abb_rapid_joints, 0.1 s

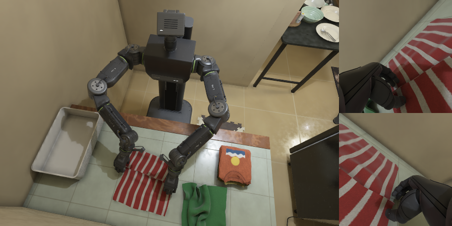R joints 97 24 -110 80 59 -65 85, 660 -125 879, 4 -1 -100, 95 -31 4, 30, tips 13 18 104, 18 60 105, 3 61 105, -10 61 102, -23 63 92. L joints 97 22 -115 65 74 -42 52, 709 118 880, 6 -1 -100, -99 10 -6, 30, tips 13 -18 105, 18 -61 105, 4 -60 105, -11 -61 102, -23 -63 92. Torso joints 643. Base. Camera 826 125 1909, -46 -7 -89, -19 98 2
T_ROB_R: MoveAbsJ [97.1,24.4,-110.5,79.7,58.6,-65.3,85.5], vmax, fine, tool0;
T_ROB_R: g_MoveTo 30.0;
T_ROB_R: Set_thumb [12.7,18.0,104.0];
T_ROB_R: Set_index [17.6,60.3,105.0];
T_ROB_R: Set_middle [3.2,60.9,105.3];
T_ROB_R: Set_ring [-10.1,61.1,102.0];
T_ROB_R: Set_little [-23.3,62.6,92.0];
T_ROB_L: MoveAbsJ [97.2,21.5,-114.6,64.7,73.8,-42.3,51.7], vmax, fine, tool0;
T_ROB_L: g_MoveTo 30.2;
T_ROB_L: Set_thumb [12.7,-17.7,104.7];
T_ROB_L: Set_index [18.1,-60.6,105.2];
T_ROB_L: Set_middle [3.5,-60.5,105.1];
T_ROB_L: Set_ring [-10.5,-61.3,102.2];
T_ROB_L: Set_little [-23.1,-63.0,91.9];
Set_torso [642.7];
Set_base [0.0,0.0,0.0];

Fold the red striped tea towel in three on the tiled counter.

T_ROB_R: MoveAbsJ [96.6,24.4,-110.6,79.5,58.1,-65.0,85.8], vmax, fine, tool0;
T_ROB_R: g_MoveTo 29.9;
T_ROB_R: Set_thumb [12.8,17.8,104.0];
T_ROB_R: Set_index [17.6,60.5,105.0];
T_ROB_R: Set_middle [3.0,60.7,105.9];
T_ROB_R: Set_ring [-10.0,61.2,101.9];
T_ROB_R: Set_little [-22.6,62.3,92.0];
T_ROB_L: MoveAbsJ [96.7,21.4,-114.8,64.4,73.3,-41.9,52.2], vmax, fine, tool0;
T_ROB_L: g_MoveTo 30.3;
T_ROB_L: Set_thumb [12.8,-17.6,104.0];
T_ROB_L: Set_index [18.2,-60.8,105.3];
T_ROB_L: Set_middle [3.5,-60.4,105.1];
T_ROB_L: Set_ring [-10.5,-61.2,102.2];
T_ROB_L: Set_little [-22.9,-63.2,91.9];
Set_base [-0.1,0.0,0.0];
